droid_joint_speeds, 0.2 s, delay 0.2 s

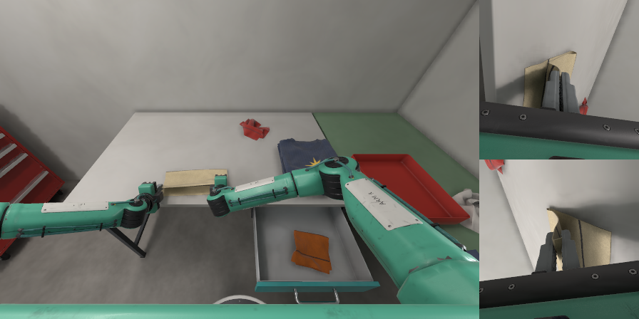R joints 70 6 -111 91 7 -79 18, 628 78 840, 86 4 -51, -51 -3 -86, 8. L joints 73 63 -118 115 -13 -54 23, 587 348 843, 86 4 -52, 52 3 86, 2. Torso joints 676. Base. Head 0 45. Camera 137 3 1469, 70 0 -71, 0 -100 0

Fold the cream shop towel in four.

[0.00, 0.00, 0.00, 0.00, 0.00, 0.00, 0.00, 0.96, -0.01, 0.00, 0.00, -0.01, -0.01, 0.01, 0.01, 1.00, 0.000, 0.000, 0.000, 0.00, 0.00, 0.00]
